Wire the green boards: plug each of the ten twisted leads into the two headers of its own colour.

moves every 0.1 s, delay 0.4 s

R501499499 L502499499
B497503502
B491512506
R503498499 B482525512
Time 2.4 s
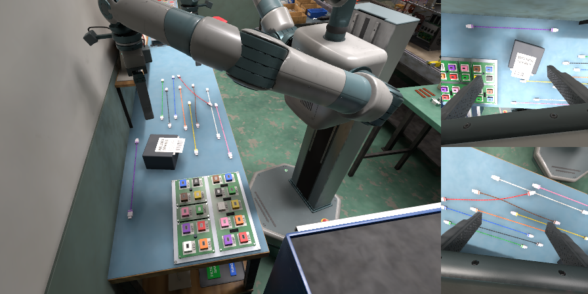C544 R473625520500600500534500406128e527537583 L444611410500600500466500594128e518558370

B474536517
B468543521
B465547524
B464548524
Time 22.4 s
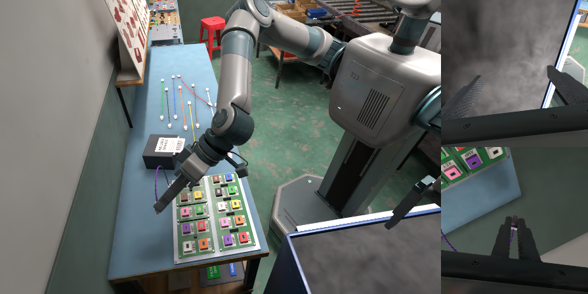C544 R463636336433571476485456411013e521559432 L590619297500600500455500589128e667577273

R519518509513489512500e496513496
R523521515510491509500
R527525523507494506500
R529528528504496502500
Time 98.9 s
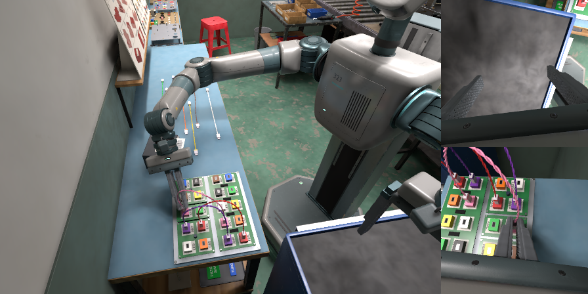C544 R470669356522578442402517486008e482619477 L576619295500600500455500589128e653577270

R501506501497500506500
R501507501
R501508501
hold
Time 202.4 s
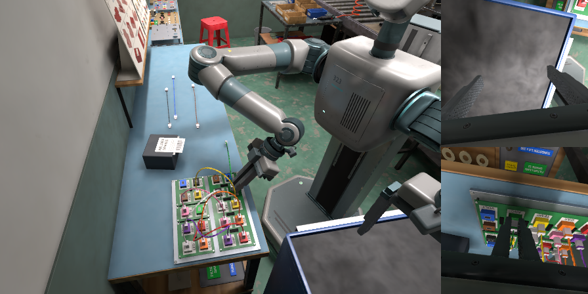C544 R510672377444582491515500401013e490594440 L576619295500600500455500589128e653578271

R502498501e503495496
R504495501e504488495
R507488503500501500503e505483495
R511481505499503500500e506478495
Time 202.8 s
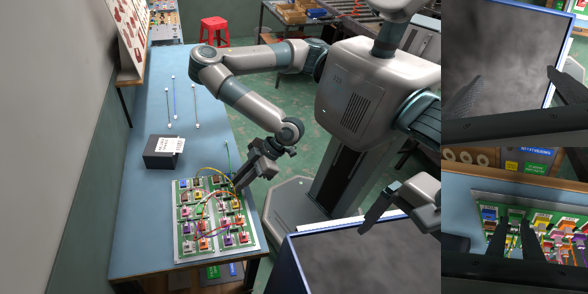C544 R510672377444582492514500401024e490594440 L576619295500600500455500589128e653578271

R512475507498507499500e509469495
R511471508497512498500e509466497
R509471509496517496500e509467499
R507472510495520496500e508468502
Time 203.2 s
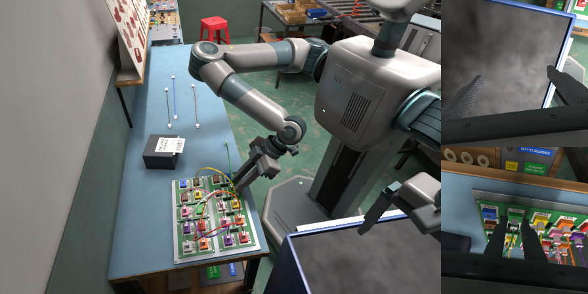C544 R512669378444582492513500401027e491589439 L576619295500600500455500589128e653578271

R505473510495522495500e508468504
R504473511495523495500
R504473511495523495500
R504473511494523496500
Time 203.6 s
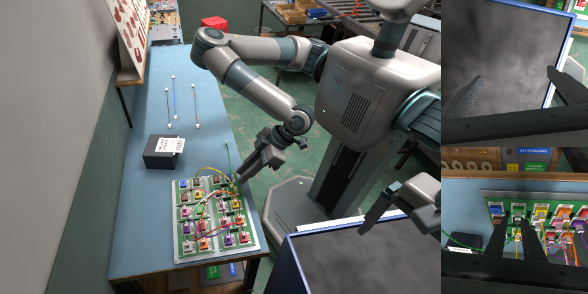C544 R515660380446584498496495400027e494577438 L576619295500600500455500589128e653578271

R504473511494522496500e503482510
R503473511494522496500e507473512
R501474513495522496500e507471515
R499478517495522496500e503478519
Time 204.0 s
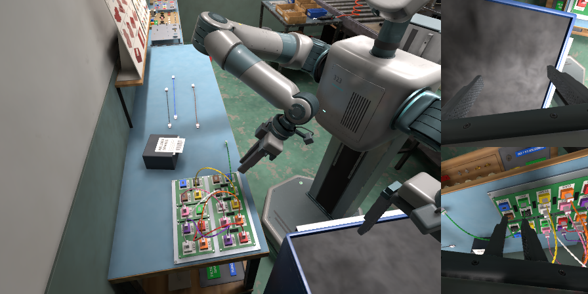C544 R517651383451587507469490405027e496569441 L576619295500600500455500589128e653578271

R491484526495521496500e494489530
R482491537495520496500e486498543
R474498547495519496500e482504555
R469502553495519496500e481509563
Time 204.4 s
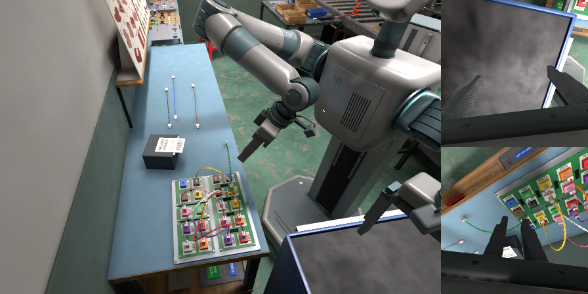C544 R517642387458590513445486417027e498560446 L576619295500600500455500589128e653578271

R467505556496519496500e482512569
R467505557496518496500e486515570
R470507556496518496500e490516568
R475510553496519497500
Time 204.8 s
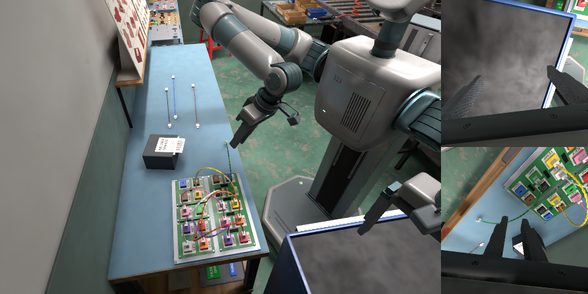C544 R510641401465592516427484433027e493560463 L576619295500600500455500589128e653578271

R486514547496520497500
R498519540496521496500
R508523533495521496500
R515526529495522496500
